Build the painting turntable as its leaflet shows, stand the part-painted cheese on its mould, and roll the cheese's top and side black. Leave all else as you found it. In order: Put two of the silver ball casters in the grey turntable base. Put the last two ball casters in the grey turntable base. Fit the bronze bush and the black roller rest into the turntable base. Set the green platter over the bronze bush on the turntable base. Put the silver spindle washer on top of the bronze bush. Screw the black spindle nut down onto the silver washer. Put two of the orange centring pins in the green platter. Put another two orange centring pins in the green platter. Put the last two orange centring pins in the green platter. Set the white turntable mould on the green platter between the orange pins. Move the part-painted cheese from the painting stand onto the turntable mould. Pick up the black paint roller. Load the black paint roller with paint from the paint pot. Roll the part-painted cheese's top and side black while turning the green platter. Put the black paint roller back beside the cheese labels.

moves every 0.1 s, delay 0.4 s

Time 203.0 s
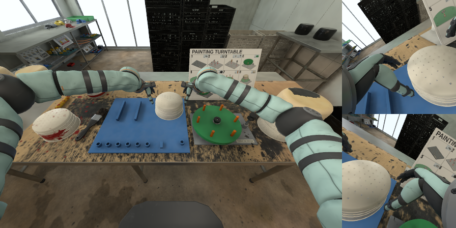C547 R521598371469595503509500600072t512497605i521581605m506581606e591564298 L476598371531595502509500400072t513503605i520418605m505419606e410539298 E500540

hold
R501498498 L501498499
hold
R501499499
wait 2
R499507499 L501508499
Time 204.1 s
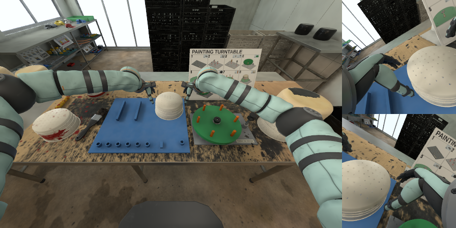C547 R522599371469595503509500600072t512497605i521581605m506581606e591564298 L477599371530595503509500400072t513503605i520418605m505419606e410539298 E500540

R488509498 L512509498
R488503498 L512504498
R489499499 L511500498
R492499499t503500500 L508499498t502499500
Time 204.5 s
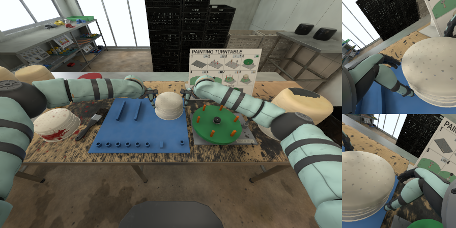C547 R520609371469595503509500600072t512497605i521581605m506581606e589569297 L479609371530595502508500400072t513503605i520418605m505419606e412545300 E500540

R494499498t506501500 L506499499500500499500i502502501
Rt506503501i502497501m500499500 Lt505495501i503505501m500502500
Rt506507502i502495501m500497500 Lt505490502i503507501m500504500
R496498498 L504498498
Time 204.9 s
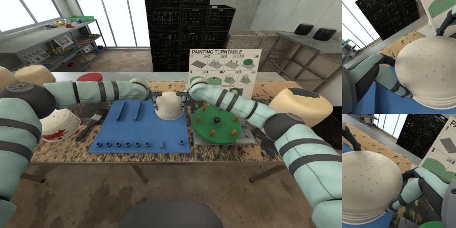C547 R517610372470595503509500600073t507496604i518583605m506581606e586570299 L482610371530595503509500400073t508504604i517416605m505419606e415546302 E500540

R496491499t506506502 L504491498t506492502i503505501m500502500
R496481498t506504501i503496501 L505482498t506496501i503505501m500499499
R500472495t506503501m500501500 L509473496t506498501i503505501m500498500e503485500
R505467492 L513467492t506499501i503504501e506480501
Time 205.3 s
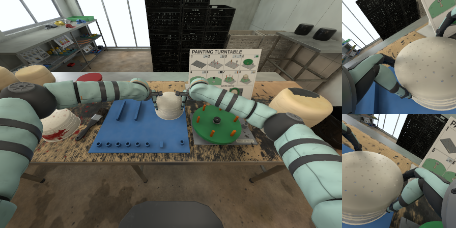C547 R517610372470595503509500600071t507497604i517583605m505580606e586570299 L482610371530595503509500400071t507503604i517417605m505421606e415546302 E500540

R512462489t506502501i503496501 L520462488t506499501m500498500
R518458486 L526458485t506499501
R523460483 L531459483t506498501
R527464481t506503501 L535464481t506496501i503505501m500501500
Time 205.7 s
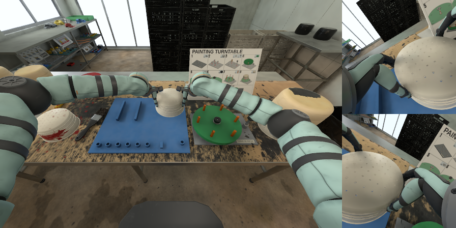C547 R518600370470595503510500600071t506498604i517583605m505579606e589565298 L484600370531595503510500400072t506503604i517416604m505420605e415540300 E500540

R533475479t506504501i503495501 L540475478t506494501i503506501m500502500
R537486476m500499500 L544485476
R539493475 L547492474t506496501i503505501m500501500
R540496474t506503501i503496501 L548496473t507498501m500499500
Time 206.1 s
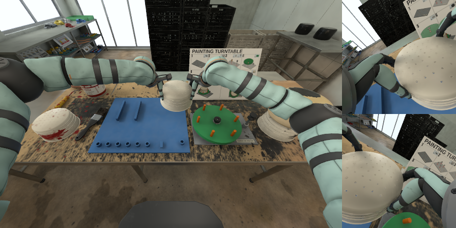C547 R527586365469595504510499600071t506498604i517583605m505580606e596558296 L494586365530595503510500400073t506503604i517416605m505419605e419532301 E500540

R540497474t507501501m500501500 L547498473t507499501i503504501e538494503
R539498474i503497501 L546498473e540494501
R538501475t507500501m500502500 L544500474t507499501i503503501m500499500
R535504476 L541503476t507500501m500499500
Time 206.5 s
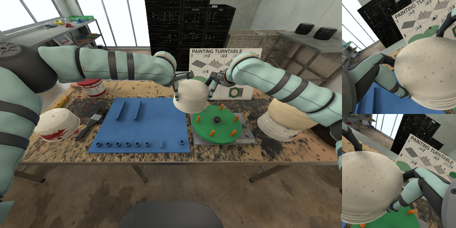C547 R545581356469595504510499600071t506498604i517583605m505579606e611554285 L511581355530595503510500400071t506502604i517416604m505421605e429527302 E500540

R528506480t507503501i503496501m500500499 L535507479
R521507485t507506502i503494501m500498500 L528507484m500499500
R514507489t507509502i503493501m500496500 L521507487t507498501
R508506491t507508502i503494501m500497500 L515506490t507496501i503504501m500501500
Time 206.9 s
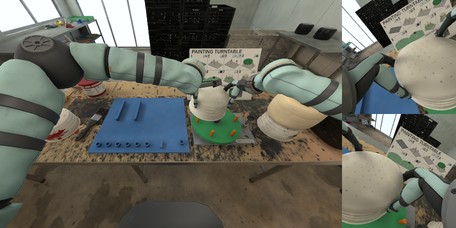C547 R563582346469595504510499600072t506497604i517583605m505580606e625550269 L529582345530595503510500400073t506503604i517416604m505420605e445524303 E500540

R502503494t507506501m500499500 L509502493t507495501i504505501
R498499496500500500500t507504501i503495501m500501500
Rt507502501i503496501m500502500 Lt507497501
Rt507501501m500502500 L502498498t507498501i503504501
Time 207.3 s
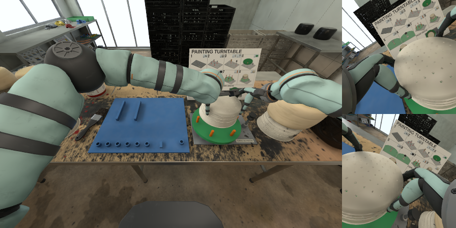C547 R574586340469595503509500600069t505498604i516583605m505578605e631546256 L540586339530595503510500400073t506503604i516416604m505419605e457526302 E500540

Rt507500501i503497501m500502500 Lt507499501m500499500
Rt507500501m500502500 Lt507500501
Rt507500501 Li503503501
R495498498t507503501i503496501m500499500 L501498497
R494499497t507507502i503494501m500497500 L500499496
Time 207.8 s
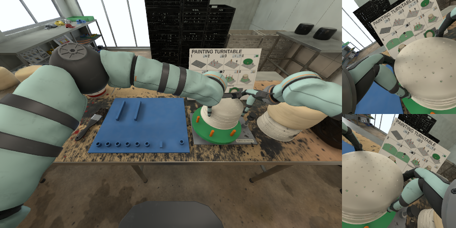C547 R575586339470595503510500600071t506498604i516584605m505579605e631545255 L541586339530595503509500400072t506503604i517416604m505420605e458527302 E500540

R494503497t507510502i503493501m500496500 L501503497
R495508498t507508502 L501508497
R495513499t507505501i503494501m501500500 L502513497t507498501i504504501
R496515499t507503501i503495501m500502500 L502515498
R496514498t507501501i503496501 L502515498
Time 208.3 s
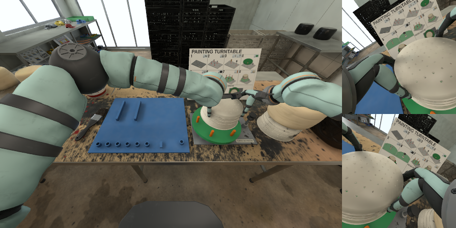C547 R575587339470595503510500600070t505498604i516583605m505579605e631545255 L541587339530595503509500400073t506504604i516416604m505419605e457527302 E500540

R495512498t507501501m500502500 L502512497
R495509498t507500501i503497501m500502500 L501509497
R495506498 L501507498
R495503498 L502503498t506499501
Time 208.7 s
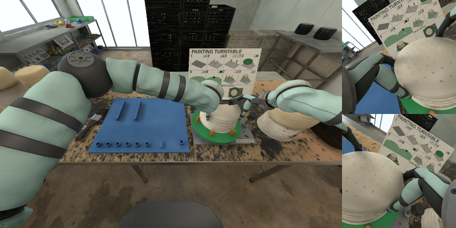C547 R575593339470595503510500600070t505498604i516583605m505578605e631548255 L541593339530595503509500400073t506503604i516416604m505419605e458530303 E500540

Rt507503501i503496501m500499500 Li503503501
Rt507506502i503494501m500498500
Rt507507502 Li503504501
R497498498 L501498498t507497501
